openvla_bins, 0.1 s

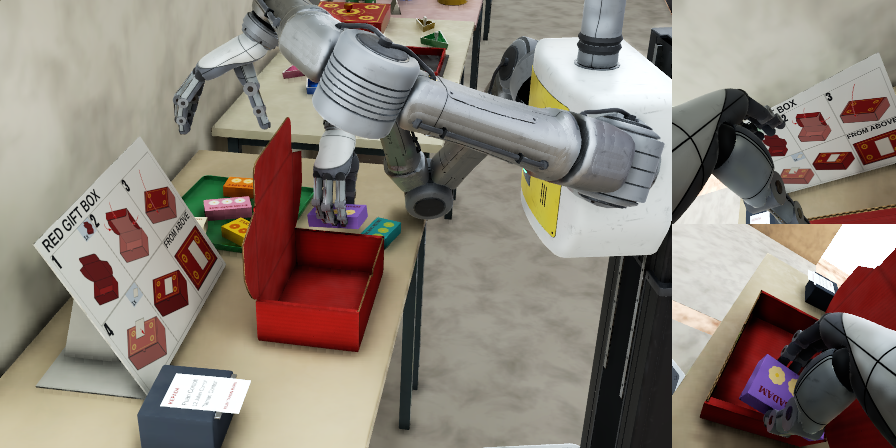R 17 -25 1677, 11 90 43, -35 44 -83, 49, tips 13 18 134, 25 83 135, 6 83 135, -11 83 132. L -173 -162 1413, 1 89 46, 100 -3 5, 104, tips 9 10 133, 25 -112 135, 6 -113 135, -11 -113 131. Base. Camera 895, 0 -89 -46

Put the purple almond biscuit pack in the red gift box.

125 140 115 130 116 130 85 128 128 128 128 128 128 128 128 128 128 128 128 128 128 128 128 128 128 255 128 128 128 128 128 128 128 128 128 128 128 128 128 128 128
